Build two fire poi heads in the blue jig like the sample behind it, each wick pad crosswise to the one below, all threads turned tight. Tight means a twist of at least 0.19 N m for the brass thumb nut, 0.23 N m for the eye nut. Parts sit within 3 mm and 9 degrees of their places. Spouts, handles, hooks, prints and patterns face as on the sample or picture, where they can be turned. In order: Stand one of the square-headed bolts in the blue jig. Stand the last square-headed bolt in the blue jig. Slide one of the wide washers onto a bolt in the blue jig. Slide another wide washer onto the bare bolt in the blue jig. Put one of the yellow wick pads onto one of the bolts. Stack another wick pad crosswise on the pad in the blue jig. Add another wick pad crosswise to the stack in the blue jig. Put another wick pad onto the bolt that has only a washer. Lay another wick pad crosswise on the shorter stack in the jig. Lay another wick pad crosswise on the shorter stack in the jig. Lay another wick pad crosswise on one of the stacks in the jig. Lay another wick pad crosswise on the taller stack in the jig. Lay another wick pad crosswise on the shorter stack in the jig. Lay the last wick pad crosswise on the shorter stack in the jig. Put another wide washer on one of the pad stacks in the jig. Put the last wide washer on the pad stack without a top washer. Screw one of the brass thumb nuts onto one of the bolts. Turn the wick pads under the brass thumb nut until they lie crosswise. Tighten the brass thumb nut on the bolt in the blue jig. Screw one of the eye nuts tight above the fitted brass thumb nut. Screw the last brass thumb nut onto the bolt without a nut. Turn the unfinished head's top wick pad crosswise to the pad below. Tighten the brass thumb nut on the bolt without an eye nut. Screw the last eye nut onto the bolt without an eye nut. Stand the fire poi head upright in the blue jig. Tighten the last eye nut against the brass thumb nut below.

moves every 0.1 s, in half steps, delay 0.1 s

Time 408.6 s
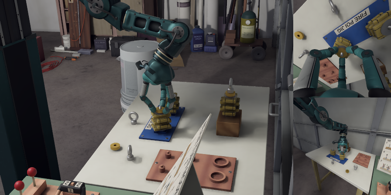C525 R503638533500600500598500521025t500480652i518510652m481511653e463558560

Rt500507497
hold
hold
R500500500500522500500t500513494i485491492m516490491
R501500502500546500500t500520490i477486485m525485485
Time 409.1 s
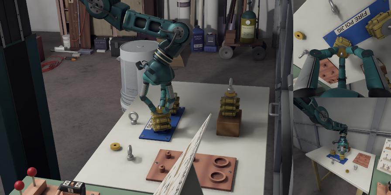C525 R503638533500600500599500515024t500480652i517510652m482510652e463557559

R501498502500556500500t500522488i474485483m527484482
R500498500500552500500i475485483m526484483
R500498500500534500500t500523488
Rt500524487i474484482m527483481
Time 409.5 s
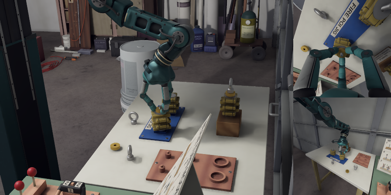C525 R503638533500600500598500481022t500480652i516509651m483510651e466552555

Rt500527484i471482478m531481477
Rt500529482i468481474m533480473
R500498500500504500500t500531481i467480473m535479472
R500498500500524500500i467480473m534479472
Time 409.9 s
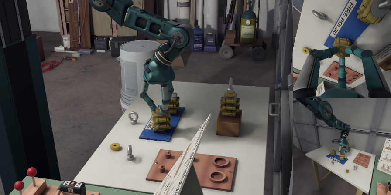C525 R503638534500600500598500480022t500481651i516509651m483510651e466552555

R500498500500544500500i467480473m534479472
R500498500502556499500i467480473m534479472
R500498500502554499500i467480473m534479472
R500498500500534500500i467480473m534479472
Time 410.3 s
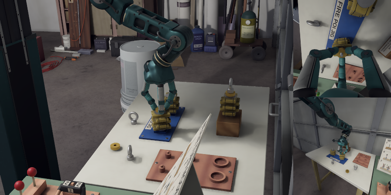C525 R503638533500600500587500450021t500481652i516509651m483510651e467549552

Ri467480473m534478472
R500498500500502500500i467480473m534478472
Ri467480473m534478472
Ri467480473m534478472
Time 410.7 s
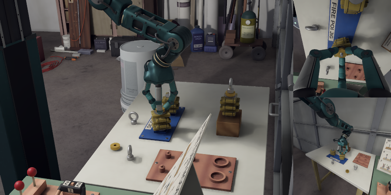C525 R503638533500600500582500442021t500481652i516509651m483510651e466550551

R500498500500504500500i467479473m534478472
R500498500500524500500i468479473m534478472
R501500502500546500500i468479473m534478472
R500500500500556500500i468479473m533478472
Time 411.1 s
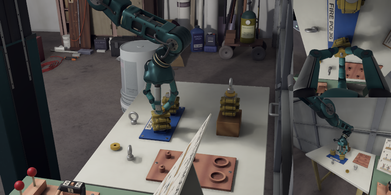C525 R503638533500600500575500433021t500480652i516509651m483510651e466550550

R500498500502554499500i468479473m533478472
R500498500502536499500i468479474m533478473
Ri468479474m533477473
Ri468479474m533477473
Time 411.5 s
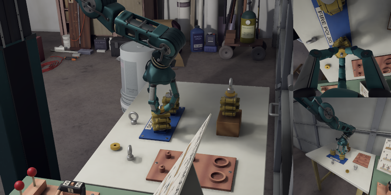C525 R503638533500600500551501414021t500480652i515509651m483510651e460555550

Ri468479474m533477473
R501498502499506498500i468479474m533477473
R501498502499524498500i468479474m533477473
R500498500500546500500i468479474m533477473
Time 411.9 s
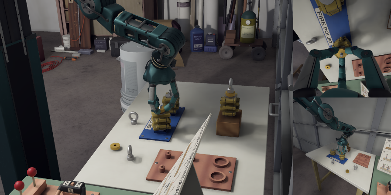C525 R503638533500600500549500413021t500480652i515509651m483510651e460556550

R502498499500558500500i468479474m533477473
R502498499500556500500i469479474m532477473
R501498502500536500500i469479474m532477473
Ri469479474m532477473
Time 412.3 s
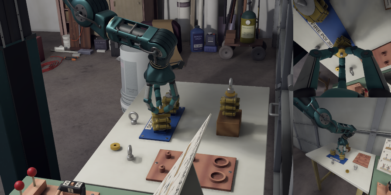C525 R503638533500600500514500401022t500480652i515509651m483510651e454562551

Rt500531480i469478474m532477473
Ri469478474m532477473
R502498499499504498500i469478474m532477473
R502500499499518498500i469478474m532477473
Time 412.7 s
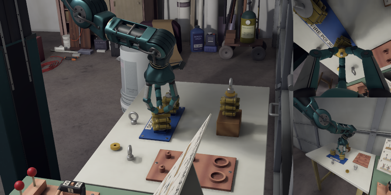C525 R503638533500600500512500401022t500480652i516509651m483510651e453563551

R502500499500534500500i469478474m532476473
R502498499500542500500i469478474m532476473
R502498499500540500500t500529481i465476471m531478474
R500500500500526500500t500527482i464475470m530478475
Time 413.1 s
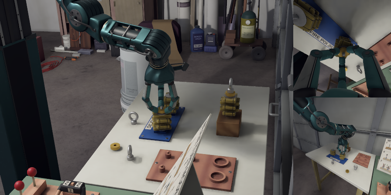C525 R504638533500600500489500401021t500485650i520511652m485509651e450566552

Rt500526483i463475470m530478475
Ri463475470m531479475
Rt500525484i462475469m531479475
Ri462475469m531479475
Ri462475469m531479475
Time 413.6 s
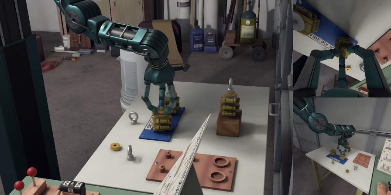C525 R504638533500600500483500401020t500485649i520512652m485509651e448567553

Ri462475469m531479475
Rt500519489i470479479m525484483
R500500500500502500500t500507497i489492495m509494496
R497500499500500500500t500499500i500500501m500500501
R497502499500494500500t500499500i501500500m499500500
R500502500500488500500t500499499i501500499m499501499
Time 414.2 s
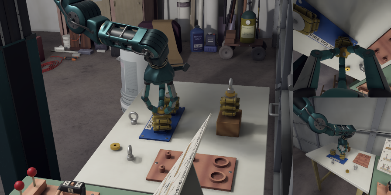C525 R503638533500600499484500401023t500484650i521512653m484509652e447568553

Rt500498499i501500499m498501499
hold
Rt500499500
hold
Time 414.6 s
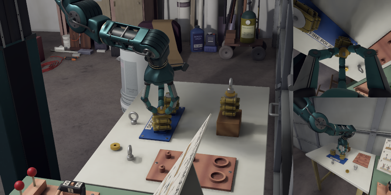C525 R503638533500600499489500401027t500481649i523513653m482510651e448567553

hold
Rt500499503i495497500m501499502
hold
Rt500495502i495497500m502499501
